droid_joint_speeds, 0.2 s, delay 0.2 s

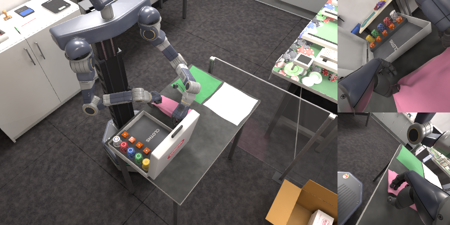R joints 38 8 -82 106 39 -83 -51, 253 74 23, -1 4 -100, -18 98 4, 25, tips 15 27 124, 24 67 125, 6 67 125, -10 41 66, -22 39 60. L joints 46 33 -65 88 59 -82 -57, 446 108 23, -1 4 -100, -18 98 4, 27, tips 15 -26 124, 24 -68 125, 6 -68 125, -10 -41 66, -21 -39 60. Torso joints 596. Base. Camera 1118 -474 1284, -48 37 -80, 63 78 -2

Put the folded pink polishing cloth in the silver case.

[-0.06, 0.06, 0.02, 0.04, -0.01, -0.05, 0.07, 0.57, 0.000, -0.016, 0.000, 0.000, 0.017, 0.000, 0.000, 0.014, 0.000, 0.000, 0.000, 0.000, 0.000, 0.000, 0.000, -0.06, 0.01, 0.02, -0.01, 0.01, 0.02, 0.04, 0.57, 0.000, 0.018, -0.001, 0.000, -0.013, 0.000, 0.000, -0.013, 0.000, 0.000, 0.000, 0.000, 0.000, 0.000, 0.000, 0.000, 0.000, 0.000, 0.00]
